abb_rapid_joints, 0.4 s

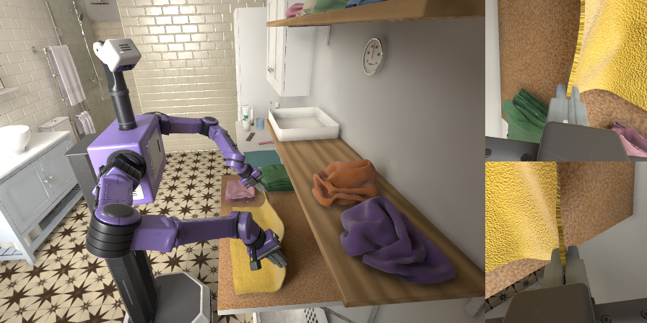R joints 132 75 24 113 -114 -44 -20, 548 -401 977, 60 -4 -80, 79 -5 60, 6. L joints 78 21 85 97 16 87 146, 576 2 977, 61 -4 -79, -79 5 -61, 3. Torso joints 838. Base. Camera 375 -940 1647, 10 88 -47, 99 -13 -3
T_ROB_R: MoveAbsJ [132.3,75.4,24.3,112.7,-113.9,-43.7,-19.9], vmax, fine, tool0;
T_ROB_R: g_MoveTo 6.3;
T_ROB_L: MoveAbsJ [78.4,21.5,84.9,96.6,15.6,86.8,145.6], vmax, fine, tool0;
T_ROB_L: g_MoveTo 3.0;
Set_torso [838.0];
Set_base [0.0,0.0,0.0];

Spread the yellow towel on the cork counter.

T_ROB_R: MoveAbsJ [137.1,100.5,22.5,124.9,-122.8,-56.2,-26.0], vmax, fine, tool0;
T_ROB_R: g_MoveTo 5.0;
T_ROB_L: MoveAbsJ [78.1,25.1,79.9,109.8,6.9,93.1,153.5], vmax, fine, tool0;
T_ROB_L: g_MoveTo 0.5;
Set_base [0.1,0.0,0.0];
